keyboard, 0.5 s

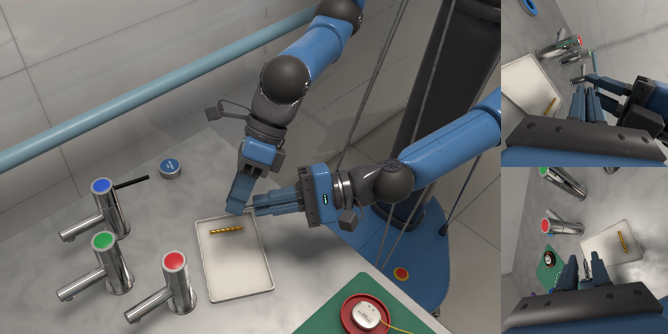R -18 625 481, -35 81 -46, 0 49 87, 26. L 26 630 480, -98 18 -10, -21 -85 48, 7. Camera 777, 1 74 67, 100 -1 0

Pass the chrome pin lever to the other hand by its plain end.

R> d6 r17 w12 z3 L> s1 i1 x7
